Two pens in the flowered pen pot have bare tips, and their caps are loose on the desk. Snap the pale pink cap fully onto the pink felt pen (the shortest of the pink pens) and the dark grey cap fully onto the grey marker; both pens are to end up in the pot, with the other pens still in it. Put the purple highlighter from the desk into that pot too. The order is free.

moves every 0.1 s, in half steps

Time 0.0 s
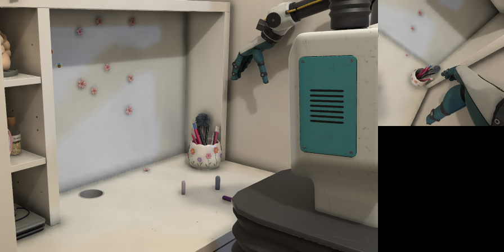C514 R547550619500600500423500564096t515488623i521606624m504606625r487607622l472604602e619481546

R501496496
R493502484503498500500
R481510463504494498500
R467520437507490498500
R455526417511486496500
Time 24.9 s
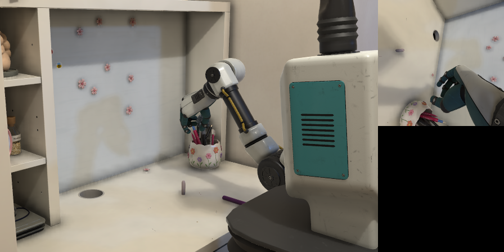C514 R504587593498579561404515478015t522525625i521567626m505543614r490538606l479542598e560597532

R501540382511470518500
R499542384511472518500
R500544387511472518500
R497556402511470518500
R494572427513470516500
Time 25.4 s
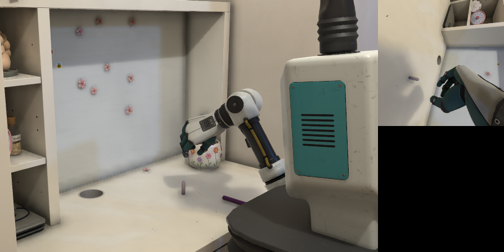C514 R502598568471571565411504456015t522525625i521567626m505543614r490538606l479542598e570614508

R493580452511474515500
R492576472508478512500
R495552485505486510500
R498524493
hold
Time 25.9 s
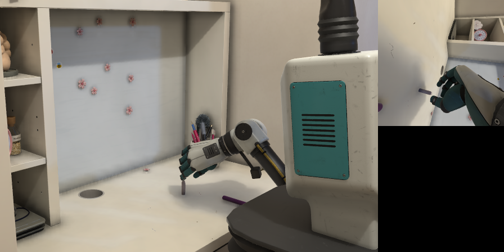C514 R500612563457564564417500445015t522525625i521567626m505543614r490538606l479542598e585619497

hold
R491510508
R484522518500498500500
R481530526
R482528524
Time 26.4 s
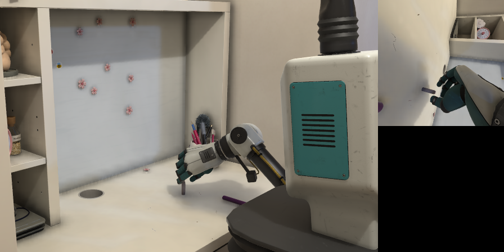C514 R498616567457564563417500444015t522525625i521567626m505543614r490538606l479542598e585618500

R487524515
R495520506
R500512500
hold
Ri500500499m500501500
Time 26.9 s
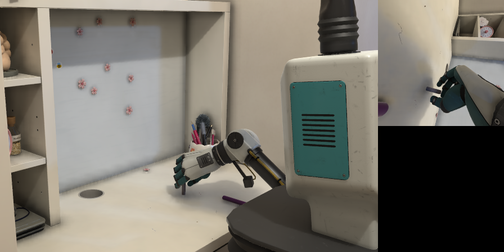C514 R496620568457564563417500444014t522525625i521567626m505542614r490538606l479542598e585618500

Rm500502501
hold
R500498497t499511500i500494500
hold
Ri500494500m500502502
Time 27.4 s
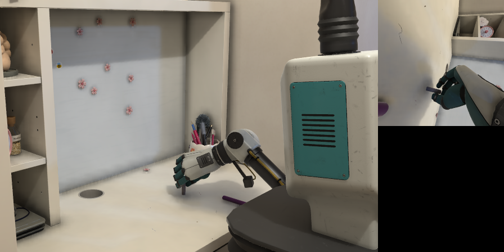C514 R496620568457564563417500444003t521534625i521562625m505543613r490538606l479542598e585618500

Ri500494500m500502503
Rt500503500i500494500
Rt500504500i500494500
Rt500505499i499494499
Rt500505498i499494499
Rt500505497i499494499m500502501
